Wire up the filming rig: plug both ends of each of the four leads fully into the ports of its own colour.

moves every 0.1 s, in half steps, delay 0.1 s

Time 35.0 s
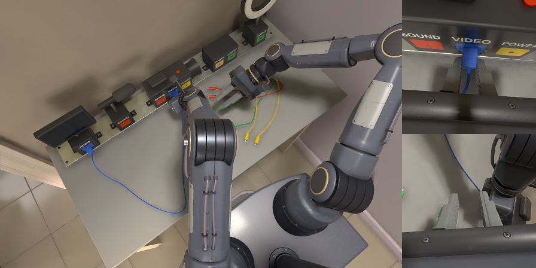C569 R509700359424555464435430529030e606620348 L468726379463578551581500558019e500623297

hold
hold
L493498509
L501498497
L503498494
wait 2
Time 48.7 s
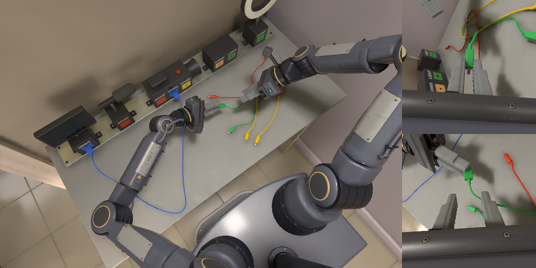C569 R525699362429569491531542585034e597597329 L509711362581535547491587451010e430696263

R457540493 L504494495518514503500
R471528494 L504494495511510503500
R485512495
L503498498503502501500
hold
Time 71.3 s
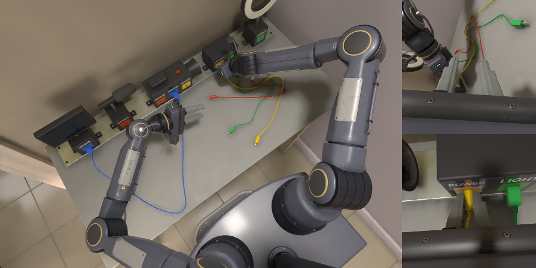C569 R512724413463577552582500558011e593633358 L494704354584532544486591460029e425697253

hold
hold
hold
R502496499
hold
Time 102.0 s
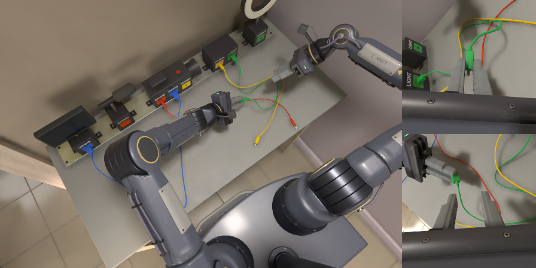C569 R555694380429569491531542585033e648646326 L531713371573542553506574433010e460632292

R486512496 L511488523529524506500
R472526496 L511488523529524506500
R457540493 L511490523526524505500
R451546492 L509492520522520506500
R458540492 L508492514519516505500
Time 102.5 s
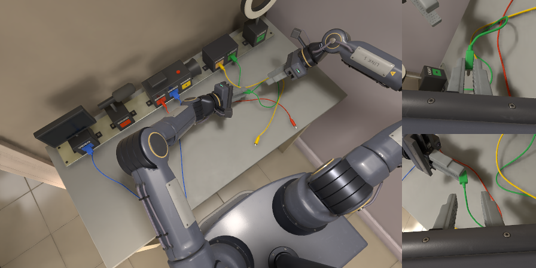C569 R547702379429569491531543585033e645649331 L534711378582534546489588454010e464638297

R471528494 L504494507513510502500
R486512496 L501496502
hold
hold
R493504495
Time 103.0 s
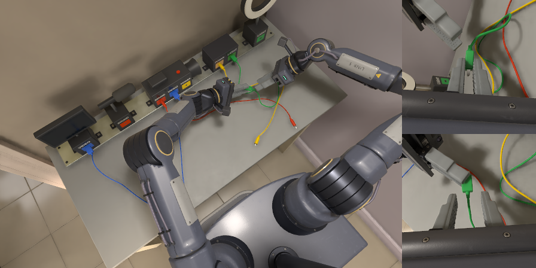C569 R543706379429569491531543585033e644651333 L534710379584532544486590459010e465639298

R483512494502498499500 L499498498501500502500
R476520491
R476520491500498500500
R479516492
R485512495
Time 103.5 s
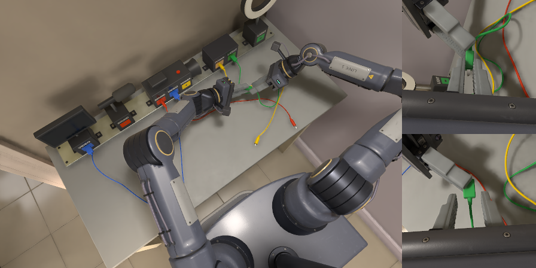C569 R537711377429570490529542586033e641653337 L534710379584533544486590459010e465639298

R491506496
hold
hold
R501498497500500500467
hold
hold
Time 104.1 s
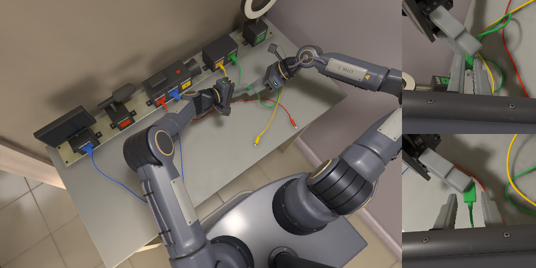C569 R537712377429570490529542586028e640654338 L534710379584533544486590459010e465639298

hold
hold
L501498497
hold
hold
L501498497500500500519
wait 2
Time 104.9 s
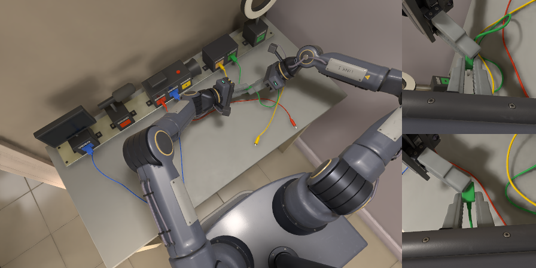C569 R537712377429570490530542586016e640654338 L534710379584533544486590459013e465639297

hold
hold
L499498498
L490494494
L475488485
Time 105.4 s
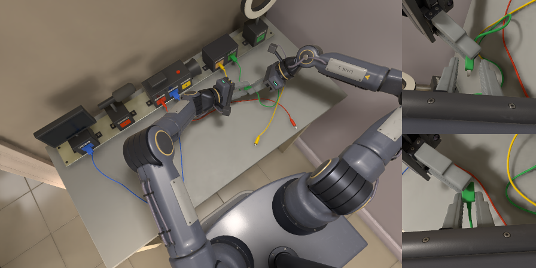C569 R537712377429570490529542586016e640654338 L534710379584533544486590459029e465639297

L454480473
L435474464
R504498507502502499500 L438474465
R510502522505506497500 L452480473
R522506541509514495500 L474488483
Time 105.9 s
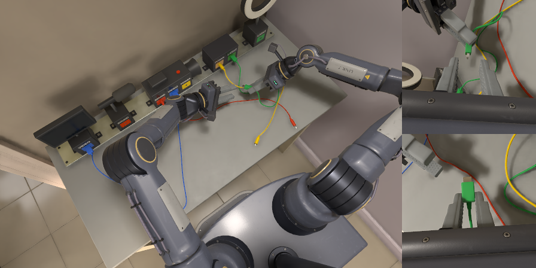C569 R538712379429570493531541586016e640654338 L520704372584533544486590459029e456632290

R531508561511520491500
R537510576515524489500
R542510587518528487500 L501498497
R544510588518530487500
R545508589518530487500
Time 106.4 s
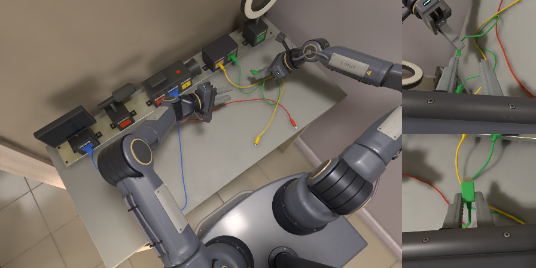C569 R548715400437576517554526580016e639648338 L519704371584533544486590459029e455631289

R544510588518528487500
R544510588518528487500
R546510591518530487500
R547508588518530487500
R536514581516526488500
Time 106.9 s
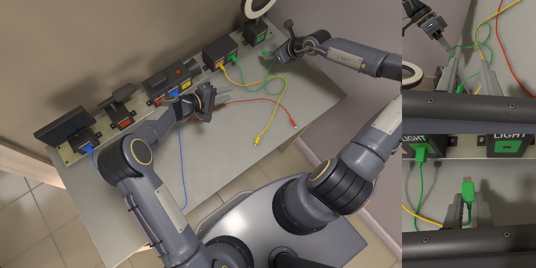C569 R560719425455578544575507566016e632642343 L519704371584533544486590459029e455631289

R516522572511518491500
R499526554506512494500
R490524534
R490516518
hold
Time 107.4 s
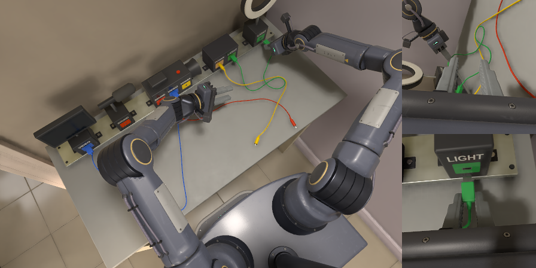C569 R561725438463577552581500558016e624645350 L519704371584533544486590459029e455631289

hold
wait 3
L498498497
hold
hold
L499498498
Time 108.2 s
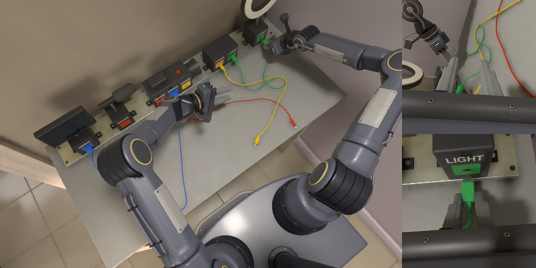C569 R561725438463577552581500558016e624645350 L518704371584533544486590459029e455631289

hold
R499498498
R495498503
R491498508503502501500
R489498509
R491498508
R492498507
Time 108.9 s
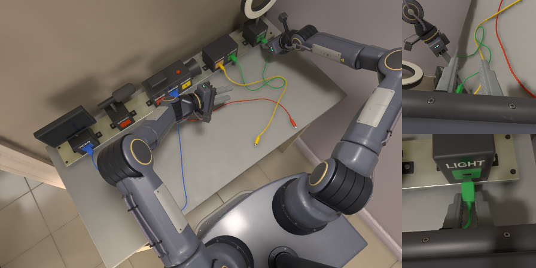C569 R559725440463576553582500558017e622646351 L518704371584533544486590459029e455631289

R492496507
R492496510
R490496511
hold
R492496510
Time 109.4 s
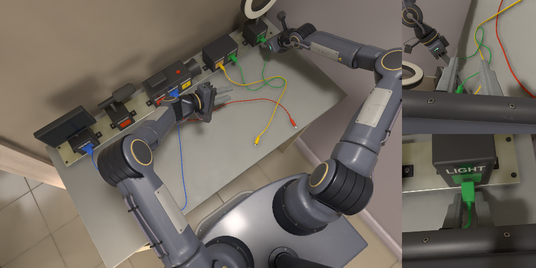C569 R559726441463577552582500558017e621647352 L519704371584533544486590459029e455631289

hold
hold
R489496513
R486498515
R485498518
R483498522
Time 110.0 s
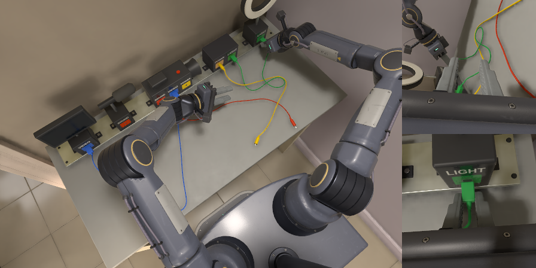C569 R558726441463577552582500558017e620648352 L519704371584533544486590459029e455631289

R481498523
R483498519
R485496518
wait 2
R494496506
R500496496
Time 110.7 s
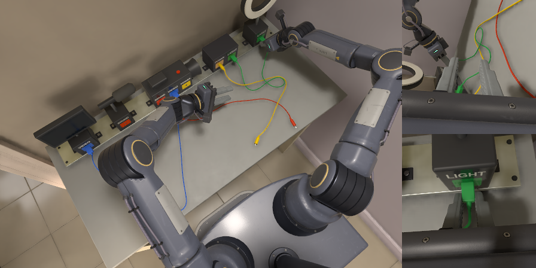C569 R558726442463577552582500558016e620648353 L519704371584533544486590459029e455631289

R500496493
L500498496502500499500
R499496494500498500500
hold
hold
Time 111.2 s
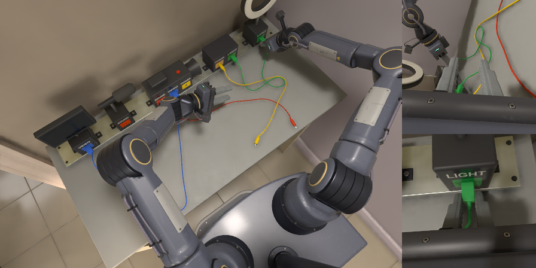C569 R558726442463576553582500558016e620648352 L518704371584532544486590460029e455632289

R500496493500500500518
hold
R500496493
hold
hold
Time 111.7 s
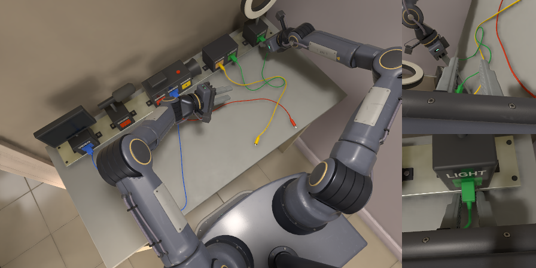C569 R558726442463576553582500557034e621647352 L518704371584532544486590460029e455631289

hold
hold
hold
R506480490 L492498482
R509462481500498500497 L483498463
R510450462500488500500 L472496440
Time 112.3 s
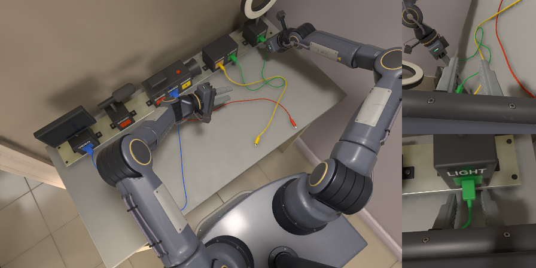C569 R559723441463576553582500558034e622644350 L517704369584533544486590460029e453630287

R504454447500478500500 L464498423e467474459
R496472438500470500500 L457498411
R486490436501464502500 L455498408
R483498436501460502500 L459498415
R485500435500460500500 L464500423
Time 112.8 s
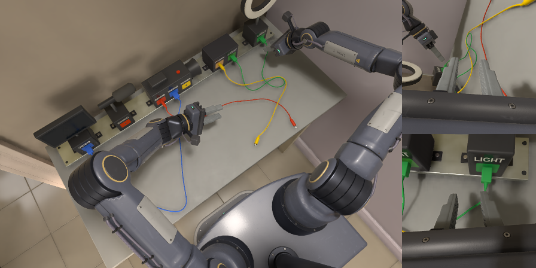C569 R558716427451576543566500576031e634647343 L507704348584532544486591460029e442623274

R485500435500460500500 L473500442
R483498436498460501500 L482500462
R486498436498460501500 L492500482
R486500436500460500500
R487500434500460500500
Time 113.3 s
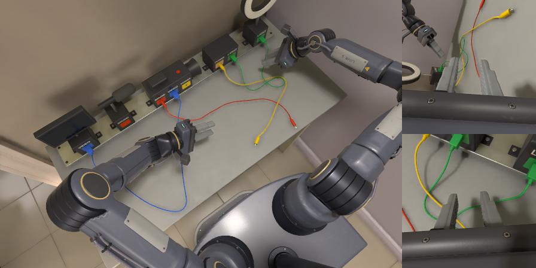C569 R554716410439576522534500594031e640655338 L502704337584532544486590460029e439621268

R487498434500462500500
R488498435500460500500
R487500434498460501500
R489500434498462501500
R489498434500460500500
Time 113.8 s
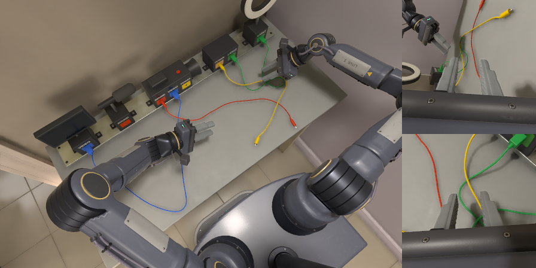C569 R551716393435576498498500600031e642660337 L502704338584532544486590460029e439621268

R489498434500460500500
R489500434500460500500
R490500436500462500500
R490498436500462500500
R492498435500460500500
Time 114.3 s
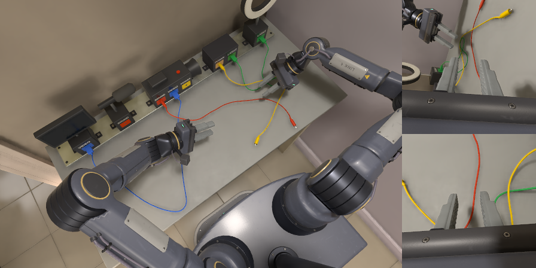C569 R548717374441576474459500591031e641662338 L502704338584532544486590460029e439621268

R491498433498460501500
R491500433498460501500
R493500437500462500500
R493498437500460500500
R493498437500460500500
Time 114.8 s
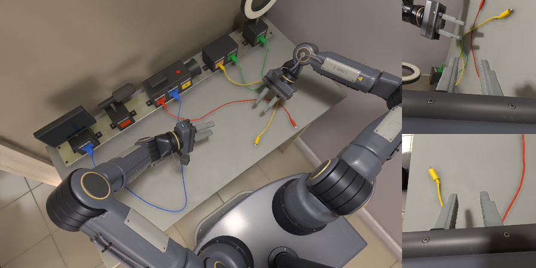C569 R546717359452576456432500573031e638664341 L502704338584532544486590460029e439621268

R493500437500462500500
R495502436500462500500
R495514431500466500500
R492528431500474500500
R494532446500484500500
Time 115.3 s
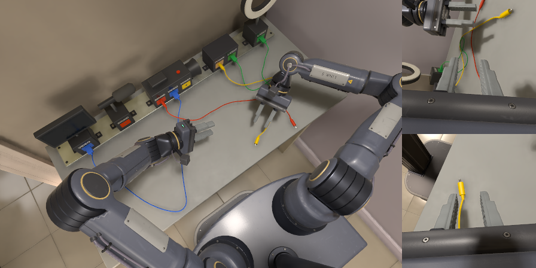C569 R544720340471576441410500544031e634666345 L502704338584532544486590460029e439621268

R496526465
R497514483
hold
hold
hold
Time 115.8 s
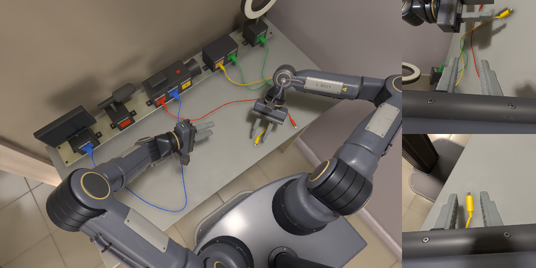C569 R544724335472576440409500542031e633668345 L502704338584532544486590460029e439621268

hold
R499512498
R501526497
R500536496
R500536496
R501532497
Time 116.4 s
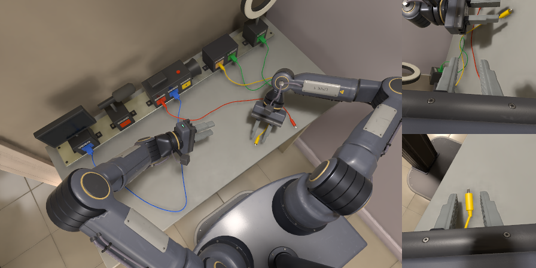C569 R544732335472575440409500542031e633672345 L502704338584532544486590460029e439621268

R501526497
R501514497
hold
hold
R501500497501500497469
hold
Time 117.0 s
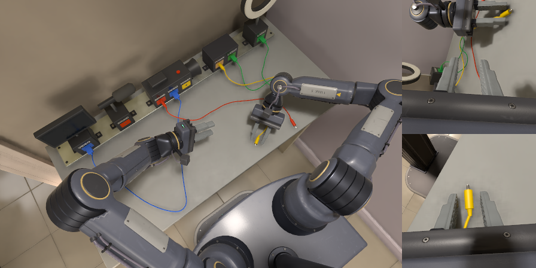C569 R544734335473576440409500542031e632673345 L502704338584532544486590460029e439621268

R501502497500500500500
hold
hold
hold
hold
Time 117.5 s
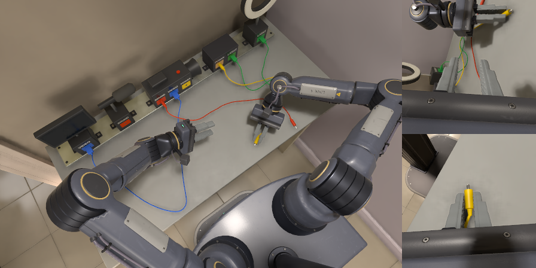C569 R544734335472575440409500542011e632673345 L502704338584532544486590460029e439621268

hold
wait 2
R501482497
R501460497
R492436502500506500500
R483426507500514500500
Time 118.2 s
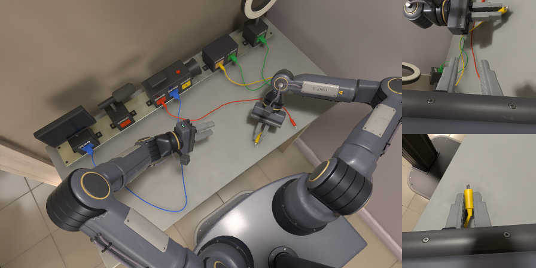C569 R543725336471576441411500545011e633669345 L502704338584532544486590460029e439621268

R473446513500524500500
R463474520500532500500e502496499
R460492523500536500500e500502500
R459496524500538500500e498500501
R459498524500538500500
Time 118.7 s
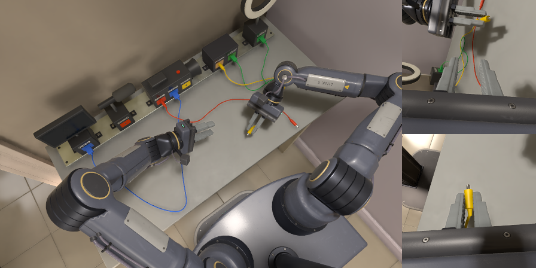C569 R534720341457576451426501567011e633665345 L502704338584532544486590460029e439621268

R461498525500538500500
R460498526502538499500
R461498525503538501500 L501498497
R461498525501538502500
R462496527500538500500
